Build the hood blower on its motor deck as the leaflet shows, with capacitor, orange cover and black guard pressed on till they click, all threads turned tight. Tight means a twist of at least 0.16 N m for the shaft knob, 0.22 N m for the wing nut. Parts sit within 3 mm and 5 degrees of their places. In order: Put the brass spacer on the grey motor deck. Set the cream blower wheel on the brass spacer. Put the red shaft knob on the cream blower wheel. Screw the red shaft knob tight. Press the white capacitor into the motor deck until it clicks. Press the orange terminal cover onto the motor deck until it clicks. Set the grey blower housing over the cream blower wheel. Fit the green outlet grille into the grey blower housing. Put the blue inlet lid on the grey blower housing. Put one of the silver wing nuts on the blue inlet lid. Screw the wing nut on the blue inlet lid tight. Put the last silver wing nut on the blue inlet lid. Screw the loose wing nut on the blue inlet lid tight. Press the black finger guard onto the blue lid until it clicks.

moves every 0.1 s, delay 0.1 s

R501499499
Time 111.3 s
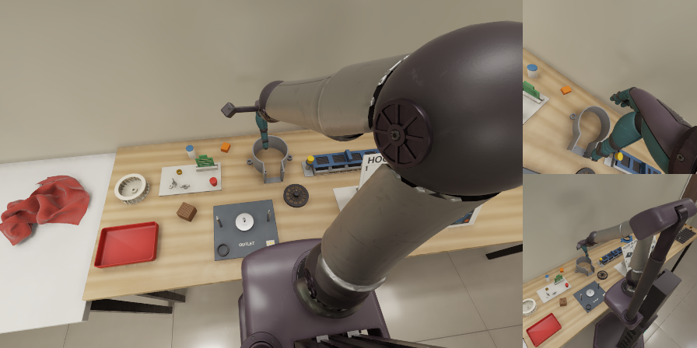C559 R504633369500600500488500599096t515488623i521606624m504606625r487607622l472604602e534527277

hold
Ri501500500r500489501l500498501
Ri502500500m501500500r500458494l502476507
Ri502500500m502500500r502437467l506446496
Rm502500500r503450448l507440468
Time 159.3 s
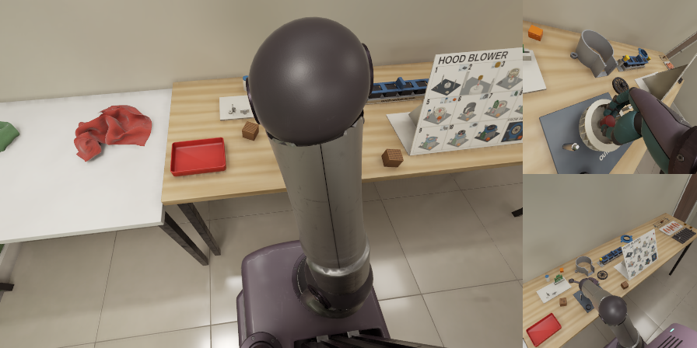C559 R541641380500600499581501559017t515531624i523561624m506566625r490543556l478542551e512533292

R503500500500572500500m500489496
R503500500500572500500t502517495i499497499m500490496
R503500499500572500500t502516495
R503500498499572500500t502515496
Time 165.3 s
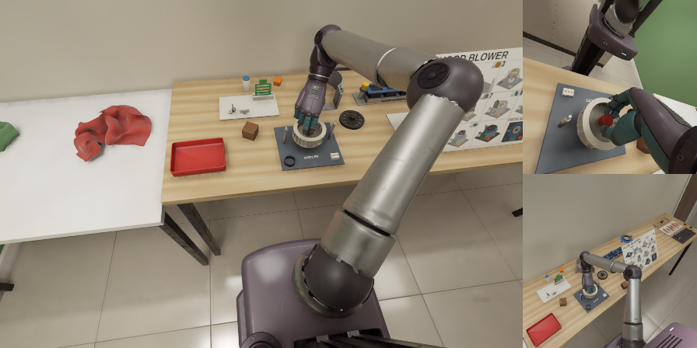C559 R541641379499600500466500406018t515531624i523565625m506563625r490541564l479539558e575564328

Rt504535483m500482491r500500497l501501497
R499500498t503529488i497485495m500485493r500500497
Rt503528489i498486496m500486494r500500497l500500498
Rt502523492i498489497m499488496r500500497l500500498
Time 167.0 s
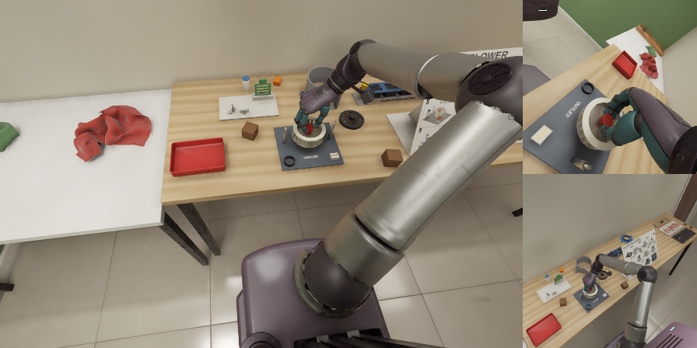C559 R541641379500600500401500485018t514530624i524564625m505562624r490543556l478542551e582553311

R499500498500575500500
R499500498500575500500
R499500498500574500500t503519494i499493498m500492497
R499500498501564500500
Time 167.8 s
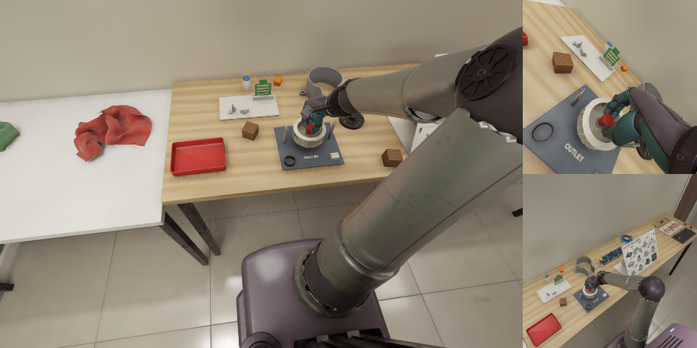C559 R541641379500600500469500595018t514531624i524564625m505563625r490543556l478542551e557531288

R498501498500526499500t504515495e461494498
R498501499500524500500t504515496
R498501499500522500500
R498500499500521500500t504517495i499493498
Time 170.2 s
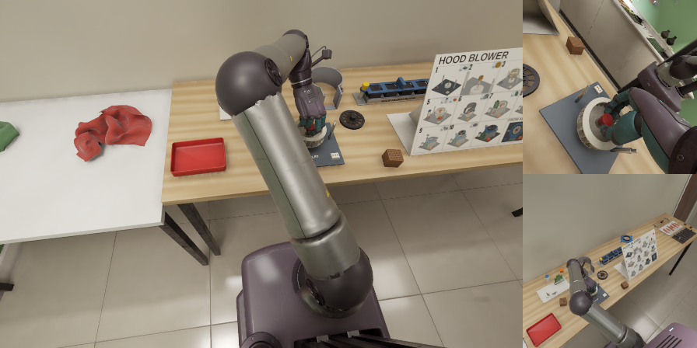C559 R541641379500600500547500412020t515530624i524566625m506564625r489543556l478542551e498559323

Rt500496500i500504500m500504500
R500500499500501500500t500496500i500504500m500504500
Ri500503500
Rt500497500i500501500m500503500r500498503l501498503
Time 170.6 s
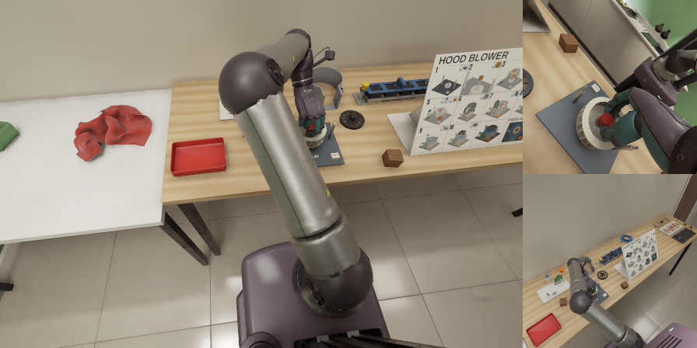C559 R541641379500600499543500410028t515526624i524570625m506568625r489543556l478542551e499560325

Rr501497504l500499503
R501499499500492500500r500500505l501498505
R501499499500480500500r500500503l500499503
R501499499500463500500r500500502
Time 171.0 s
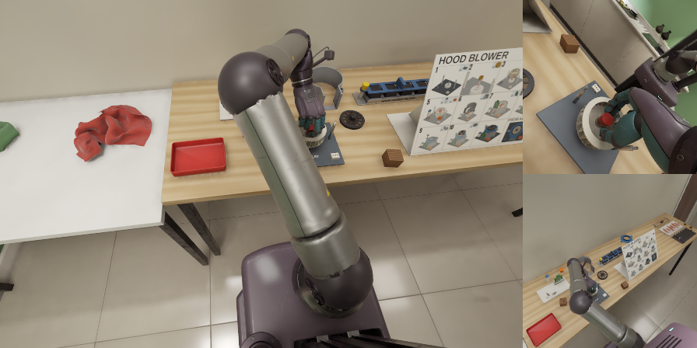C559 R541641379500600499546500411031t515524624i524570625m506570625r490541561l478540555e499560325

R500499498500446500500r500500502l500500502
R501500498500434500500r500500502
R500499498500428500500r500500502e503460447
R501499498500426500500r500500502l501500502
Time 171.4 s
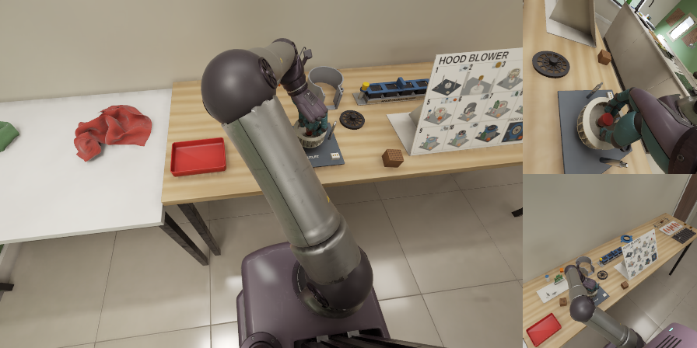C559 R541641379500600500588500452032t515524624i524570625m506570625r490541563l478540558e495553315

R501499499500426500500r500500502
R500500499500425500500
R500500498501425500500r500499501
R500500498501431500500
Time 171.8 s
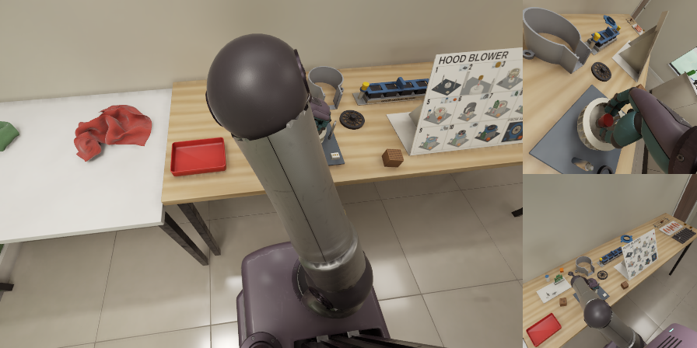C559 R541641379500600499594501533032t515524624i524570625m506570625r490541565l479539559e502540298

R500500498501440500500
R500500498501449500500
R501499499501456500500
R502499499501465500500
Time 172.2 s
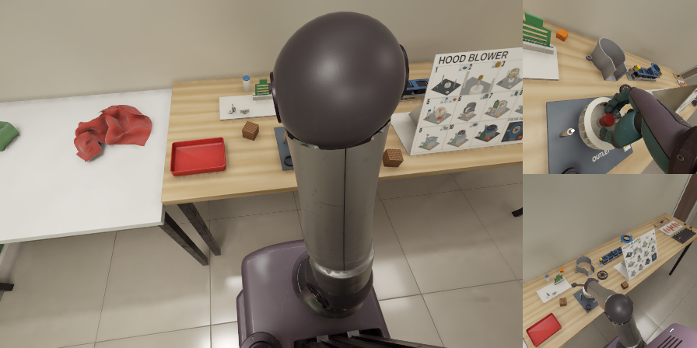C559 R541642379500600499552501586032t515524624i524570625m506570625r490540566l479539559e517531289

R502498499501472500500e536494496
R501499499501477500500
R501499499500479500500
R501499499500479500500e535499499
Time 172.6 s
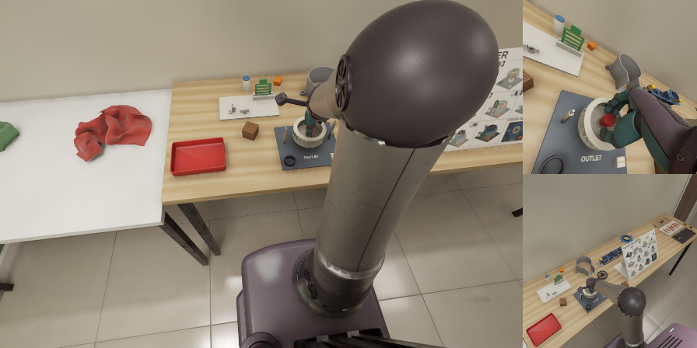C559 R541641379501600500521500598032t515524624i524570625m506570625r490540566l479539559e530529288

R502499499500479500500
R501499499500478500500e536501499
R501499499500477500500
R501499500500475501500e539504501
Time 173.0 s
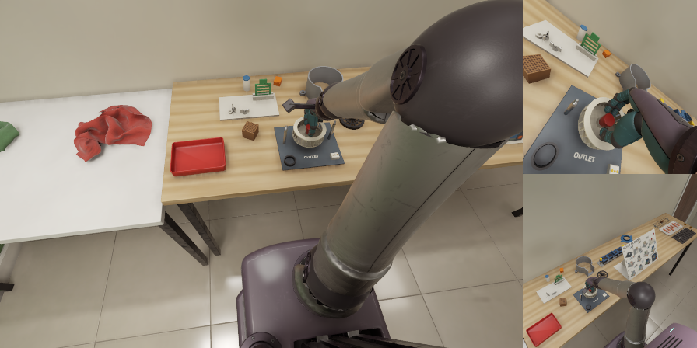C559 R541641379501600499498501600032t515524624i524570625m506570625r490540566l479539559e541529288

R501498500501474501500
R501499500501473501500
R500498500501473500500
R501499500500464500500e542514508
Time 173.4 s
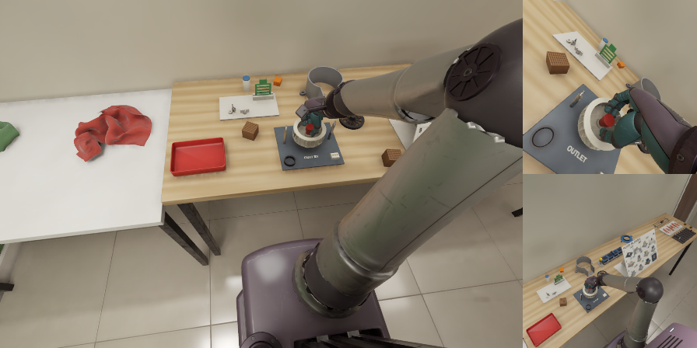C559 R541641379501600500469500595032t515524624i524570625m506570625r490540566l479539559e554530288

R500499499500450500500
R501500500500436501500
R501499500500429501500
R502500500500426501500
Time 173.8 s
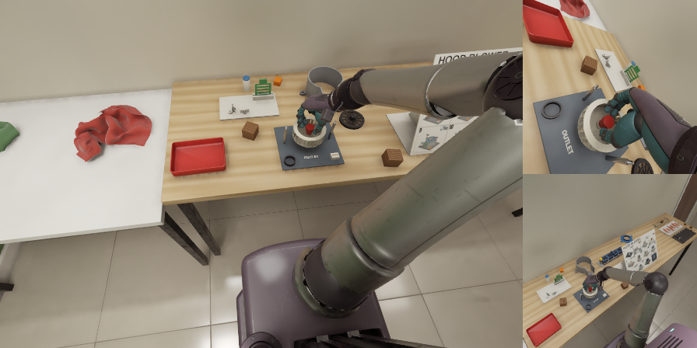C559 R541641379501600500417500555032t515524624i524570625m506570625r490540566l479539559e574540295

R502500500500426500500
R502501499500426500500
R501501499500426500500
R500501499499426499500
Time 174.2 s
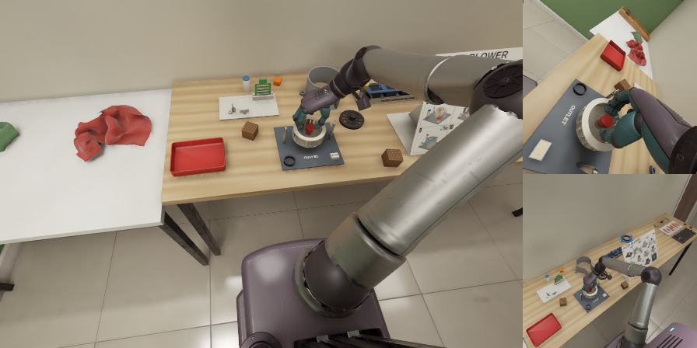C559 R541641379499600501401500485032t515524624i524570625m506570625r490540566l479539559e582550306

R499501499499426499500i500499500m500499500
R499500500499433499500t500504500i500495500m500495500
R499500499499443499500
R499500499499461498500t500504500i500495500m500495500
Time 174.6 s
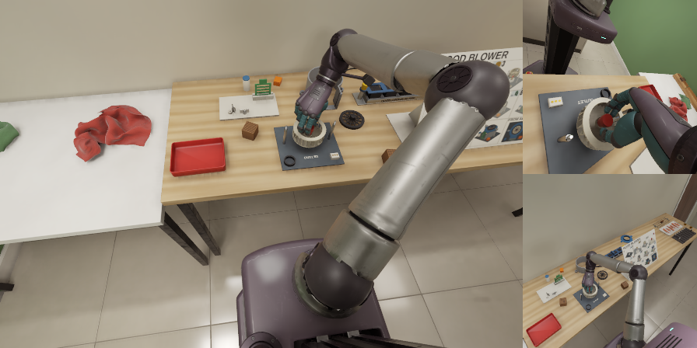C559 R541641379498600501442500418027t515526624i524568625m506567625r490540566l479539559e580562322

R499500499500478498500t500504500i500497500
Rt501510497i499494498m500495498
Rt503527490i498486495m500488494r500500497l500500498
Rt504536484i497481493m500483492
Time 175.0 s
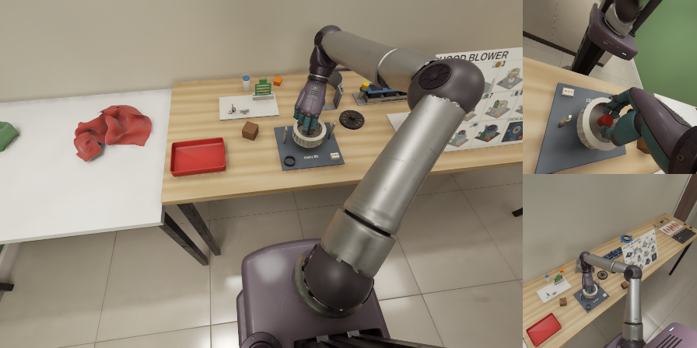C559 R541641379499600500466500406020t515529624i524565625m506563625r490540566l479539559e576565327

Rt503532486i498482494m499486494r500500497l501500497
R500499499500503500500t503527489i498484495m499488495r500500497
R500499498500513500500t502521493i498487496m499491497r500500497l501501498
R500499498500528500500t501517495i498490497m500493498r500500497l500500498
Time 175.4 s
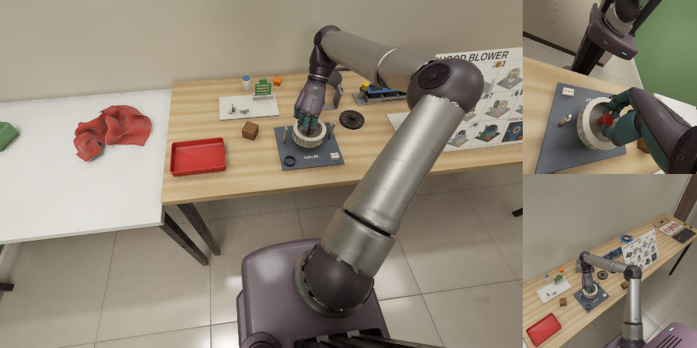C559 R541641379500600500464500407017t515531624i525564625m505562624r490540562l479540556e576565328

R500500498500546500500t501514496i498492498m501495498r500500497l500500498
R500500498500561500500t501512497i498493498m501496499l500500498
R500500498500569500500t502508498i498495499m500498499r500501497l500501498
R500500499500573501500l500501498
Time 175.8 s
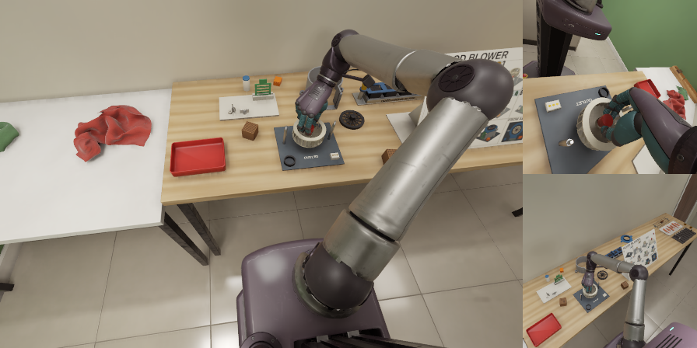C559 R541641379500600500423500436019t514529624i524563625m506562625r490540559l479540553e580561321

R500500499500574501500t503510498l500501498
R500500498501575501500t503512497i499495498m500497499r499501499
R500500498501575500500t503513497i499494498l500501499
R500500498501575500500r500502499
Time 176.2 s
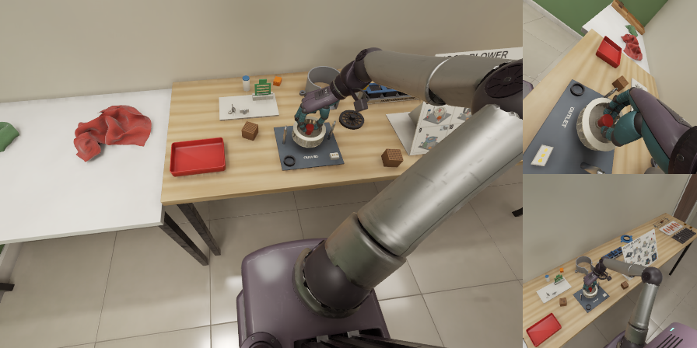C559 R541641379500600500403500525019t514529624i523563625m506562624r490541556l478541551e580546300

R500500498500574500500t504514496m500496499
R500500498501571500500t504515496i499493498
R499500497501557500500
R499500497501543500500
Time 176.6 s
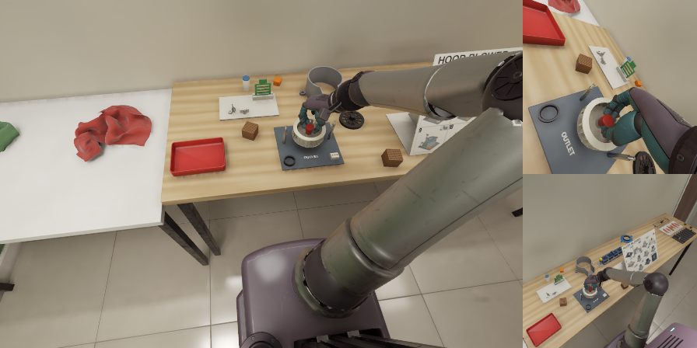C559 R541641379500600499444501583019t514529624i524563625m506563625r490543556l478542551e568536291

R499500498501532500500
R499500498500527499500t505513496i499493498m500495498
R499500498500526499500e460492498
R498500498500525499500t505512497
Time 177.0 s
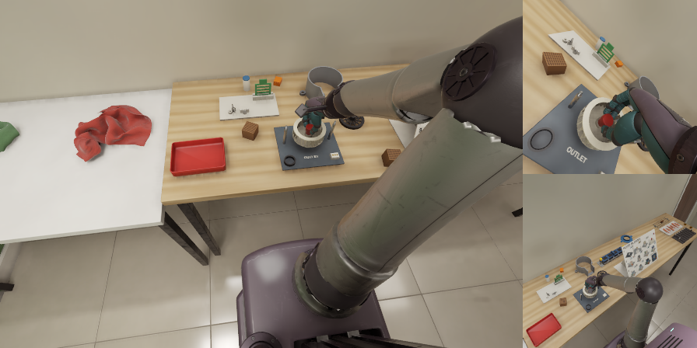C559 R541641379500600500479500598019t514530624i524564625m506563625r490543556l478542551e553530288

R498500498500523500500
R498500498500521500500t504514496i498492497e462498500
R498500498500520500500
R498500498500520499500e464501501
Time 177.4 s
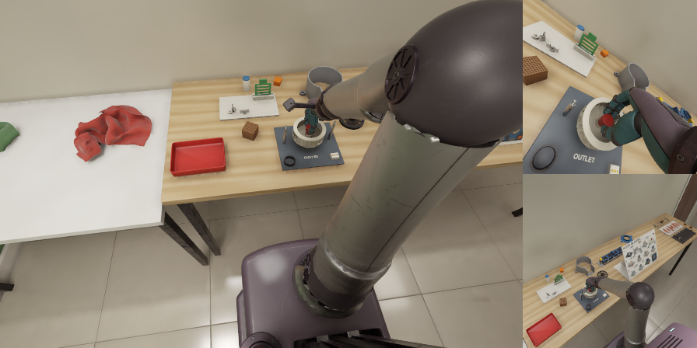C559 R541641379500600500506500600019t515530624i524564625m506563625r490543556l478542551e540529288

R498500498500520499500t504516495i498490497m500493497
R498500499500520499500t505518494i498489497m500492497
R498500499500522499500t505519494i498488497m500491497e467504502
R498500499499529499500
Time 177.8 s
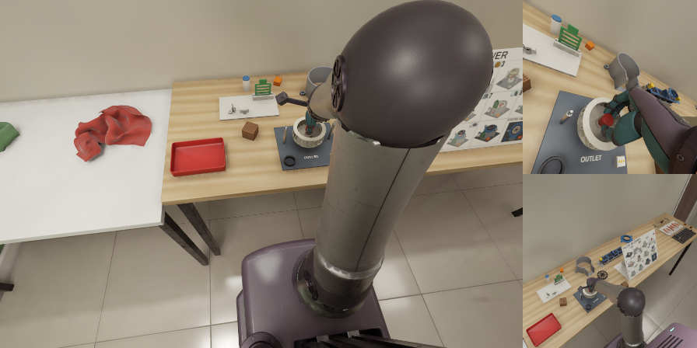C559 R541641379500600500529500596018t515531624i523564625m506563625r490543556l478542551e529529288

R498500499499536499500
R498500499500541499500t504516495m500492497
R498500500500550499500t504515495i499489496m500493497
R499500500500560499500t504514496i499490497
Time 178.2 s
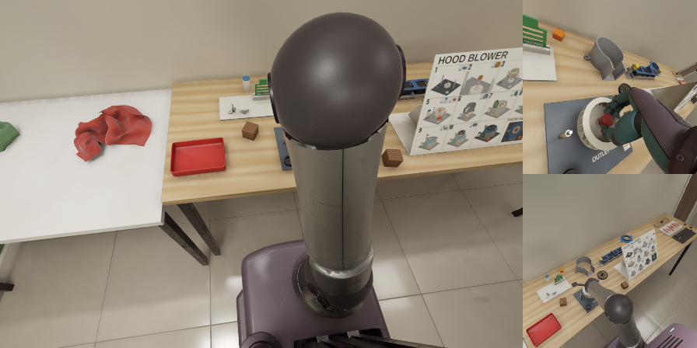C559 R541641379500600500564500577018t515531624i523565626m505563625r490543556l478542551e516531289

R499500500500569499500t504513496m500494498
R498500500499573499500t504515495
R498500500499574499500
R498500500499574500500
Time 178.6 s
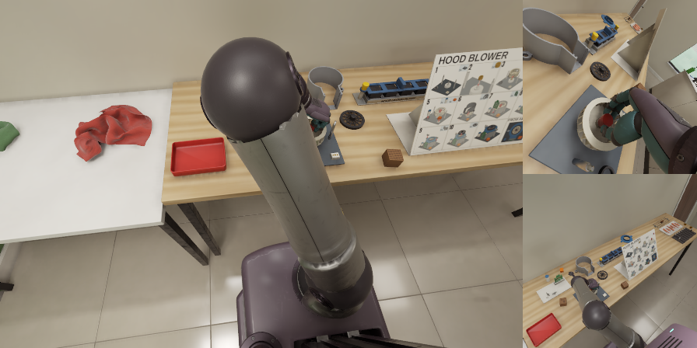C559 R542641379500600500600500500018t515530624i524564625m505563625r490543556l478542551e497544302

R499500500499574500500
R499500500499573501500
R499500500499565501500
R500500500499553501500t502513496i498491497m500495498
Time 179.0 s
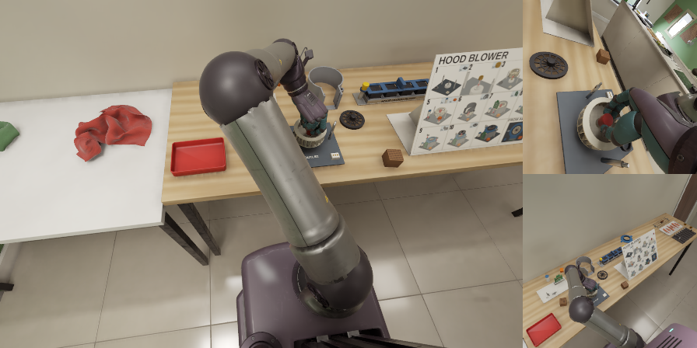C559 R541641379500600500568500427018t516530624i524564625m505563625r490543556l478542551e495557319

R500500500499535500500t501505499i499496499m500498499
Rt500499500i500501500m500501500
Rt500497500i500503500m500503500
Rt500495500i500504500m500504500
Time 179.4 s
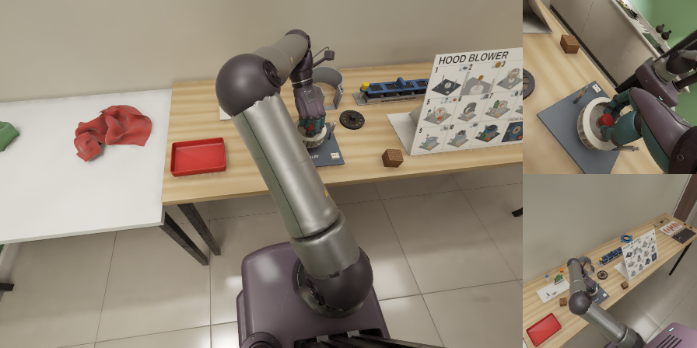C559 R541641379500600500543500410021t515529624i524566626m505564625r490543556l478542551e498561325

R500500499500500501500i500504500m500504500
Rm500503500
Rm500502500r500497503l500500503
R501499499500499500500t500499500m501502500r500498506l501498505
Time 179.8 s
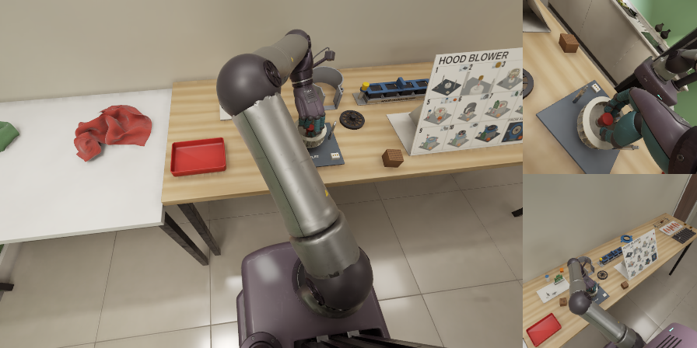C559 R541642379500600500543500410030t515525624i524570626m505569625r490543556l478542551e498561325

R501499499500490500500r500499505l501497505
R501499499500478500500r500500503l501498504
R500499498500459500500r500500502l500500503
R501499498500444500500t500499501r500500502l500500502
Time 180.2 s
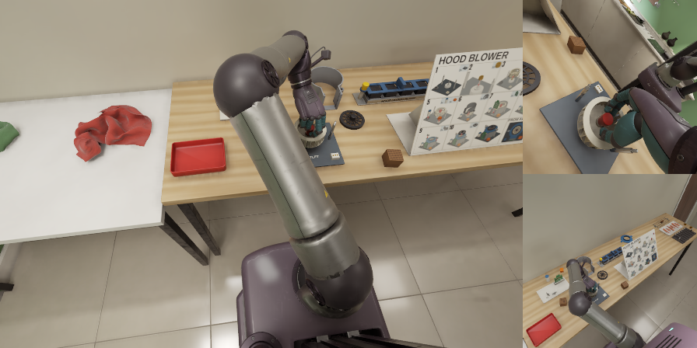C559 R541642379500600499555500416031t515524624i524570626m506570625r490541562l479539557e497560323

R500499498500432500500r500500502l500500502
R501499498500427500500r500500502e505459446
R501499498500426500500r500500502
R501499499500425500500r500500502
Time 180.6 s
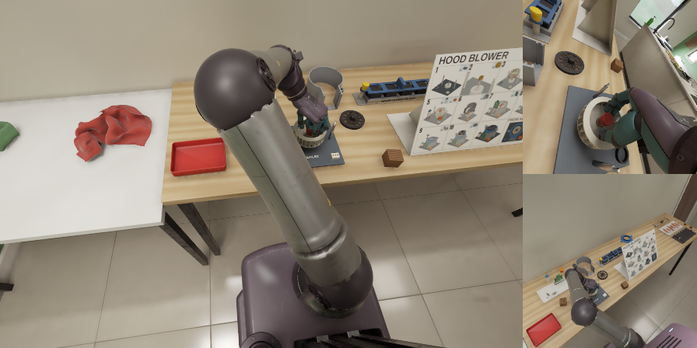C559 R541641379499600499599500486032t515523625i524570626m506570625r490540565l479539559e496546305

R501499499501425500500
R500500498501426500500
R500500498501433500500
R500500498501442500500
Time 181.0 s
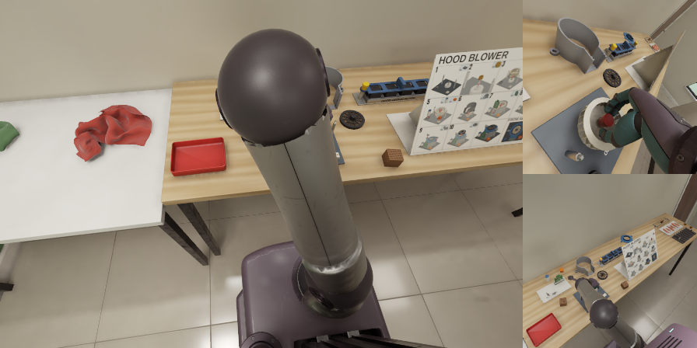C559 R541641379500600499583501556032t515523625i524570626m506570625r490540566l479539559e505537294

R501500498501450500500
R501499498501458500500
R502498499501467500500
R502498500501474500500e535494497
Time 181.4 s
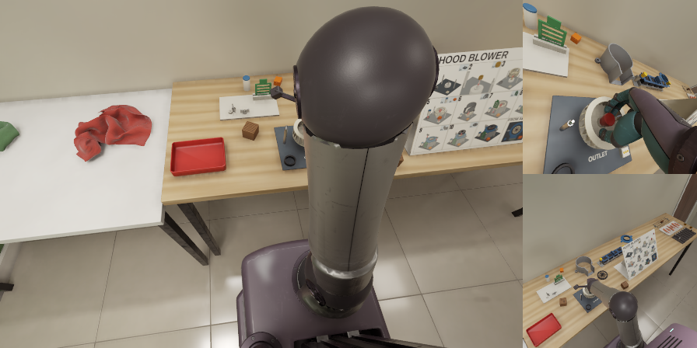C559 R541642379500600499540501592032t515523625i524570626m506570625r490540566l479539559e521530289

R502498500501478500500
R501499499501479500500
R501499499500479500500e536499499
R501499499500479500500
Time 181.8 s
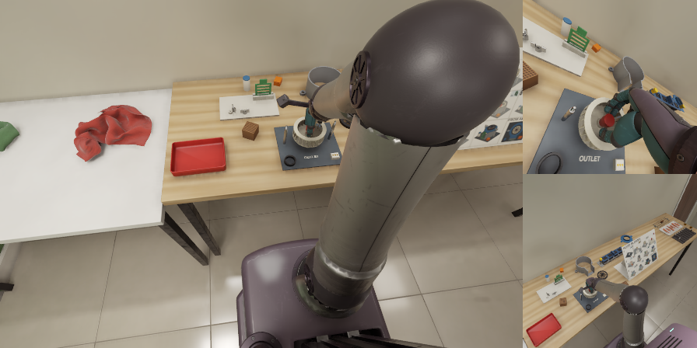C559 R541642379501600500515500599032t515523625i524570626m506570625r490540566l479539559e533529288

R501499499500479500500e537501500
R501499499500477500500e539503500
R501499499500475501500e539505501
R501499500501474501500
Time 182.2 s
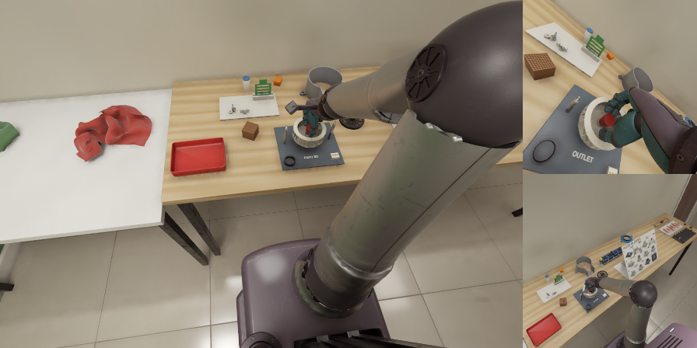C559 R541642379501600499491501600032t515523625i524570626m506570625r490540566l479539559e545529288

R501499500501474501500
R501499500501474500500
R501499500500464500500
R500499499500449500500e553522515
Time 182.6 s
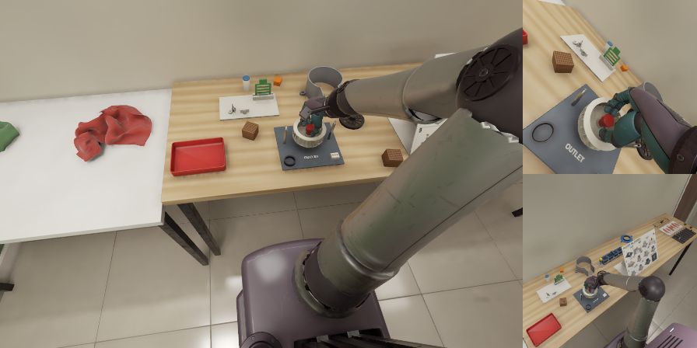C559 R541642379501600500462500592032t515523625i524570626m506570625r490540566l479539559e557531288

R501499500500436501500
R501499500500429501500
R502500500500427501500
R501500500500426500500
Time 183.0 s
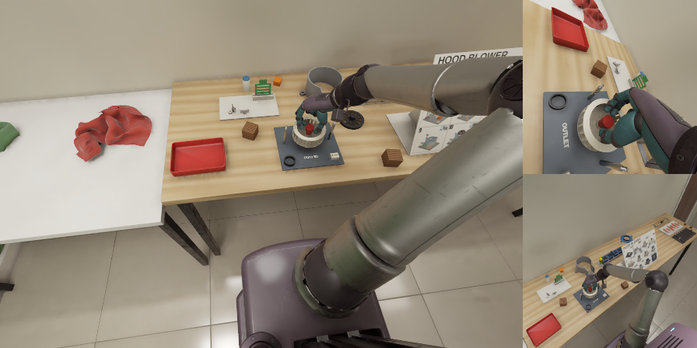C559 R541641379500600500411500546032t515523625i524570626m506570625r490540566l479539559e575540295

R501501499500426500500
R500501499500426500500
R500501499499426499500
R500501499499426499500t500502500i499498500
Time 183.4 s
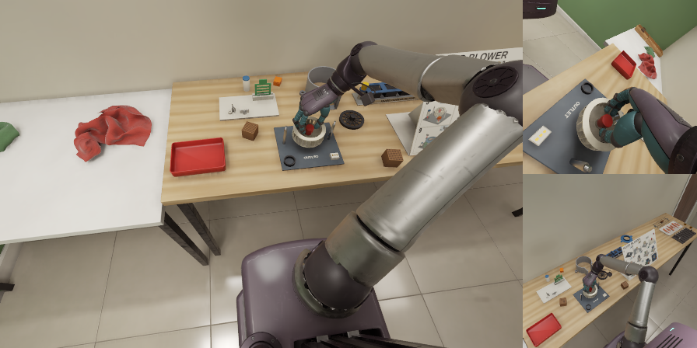C559 R541641379499600501411499455032t515523625i524570626m506570625r490540566l479539559e583558315

R499500500499432498500t500506500i499494500m500496501
R499500500499443499500t500506500
R499500499499461499500t500505500i500495500m500495500
R499500499500478499500t500505499i500497499m500498499
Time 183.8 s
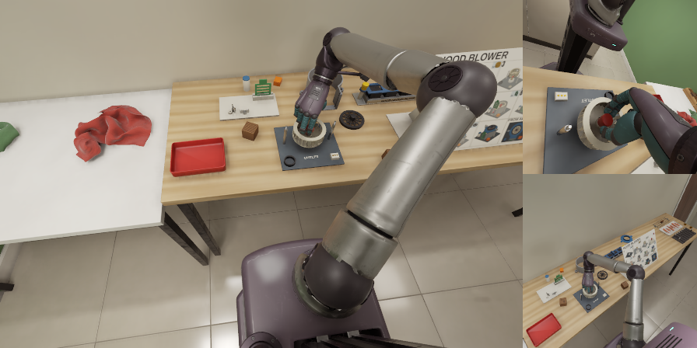C559 R541641379498600500454500411023t515528625i523566626m506567626r490540566l479539559e579564325

R499500499500491499500t501517495i499491498m500493497r500500498l500500498
Rt502527490i498487496m499489495r500500497
Rt501524491m499491496l501500497
Rt500514495i499492497m500496498r500500497
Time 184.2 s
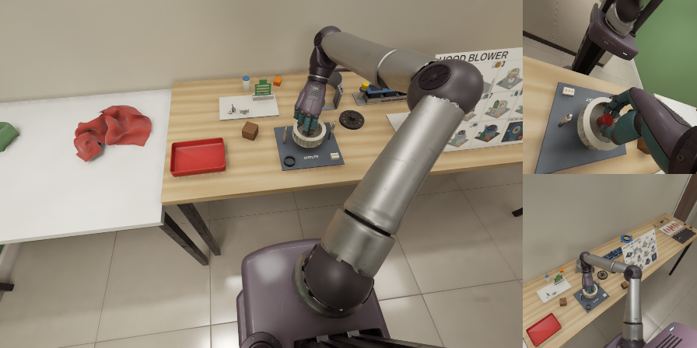C559 R541642379499600500466500406019t516531624i524565626m506564624r490540564l479539558e576565328

R499499498500503499500r500500497l501501498
R499499498500514500500t501515495l500500498
R500499498500529500500t501513496i499493498m500497499r500500497l500500498
R500499498500548500500t501519494i499491497m499495498l500500498
R500499498500562500500t502522492i498489496m499493497r499501497l500501498
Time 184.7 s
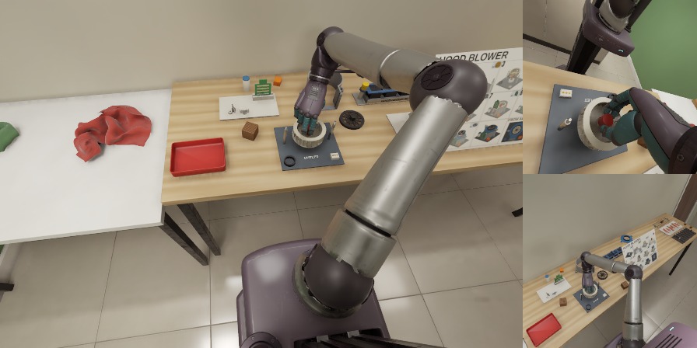C559 R541642379499600500455500411019t515530624i524564625m507564624r491540560l479540554e577564326

R500499498500572500500t503525491i498488496m499491497l500501498
R500499498501576500500t504526491
R499499498501577501500t504527490i498488496m500491497r500501498l500501499
R499499498501577501500t505526490l500501499
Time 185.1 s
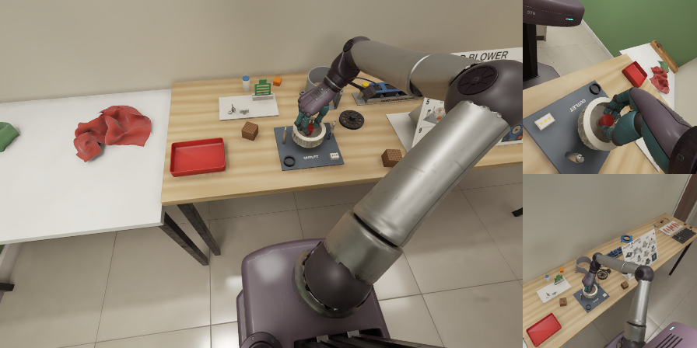C559 R541642379501600500403501475018t514530624i524563625m505563624r490541557l478541552e583552308

R499499498500577501500t505524491i498489497m500492497r500501499
R499499498500577500500t506530487i498486495m500490495r500501500
R499499498500577500500t508545475i496478491m500481491
R499499498501573500500t509549469i496475488m499478488
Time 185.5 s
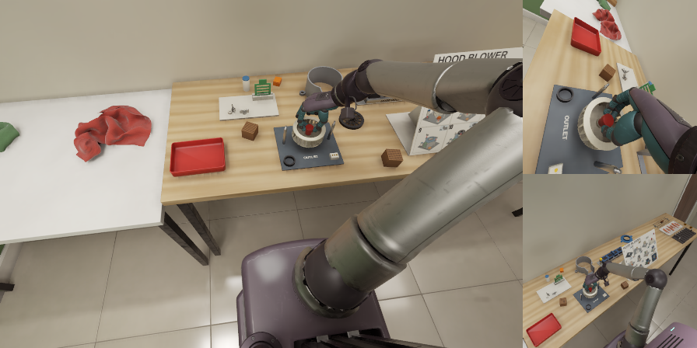C559 R541642379500600500412500548018t514530624i524563625m506563624r490542556l478542551e576542296

R499499498501558500500t510551468i496472488m498476488
R499499498501542500500t511551467i498472487
R499499498501529500500
R499500498501524500500m496475487r500501499
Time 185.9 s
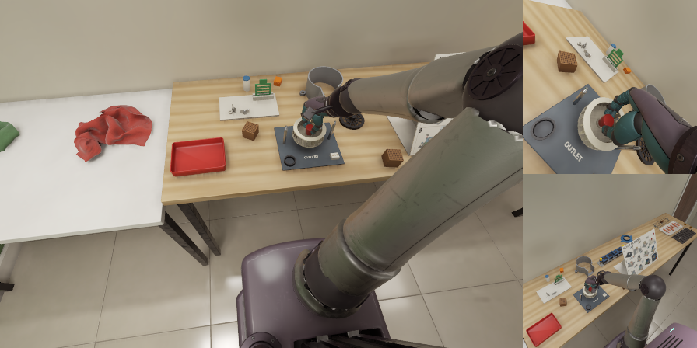C559 R541642379500600500465501594017t513531624i522563625m508564624r490542556l478542551e558532289

R499500498500522500500e466494498
R499500499500521499500
R499500499500521499500
R499500499500521499500e462498500
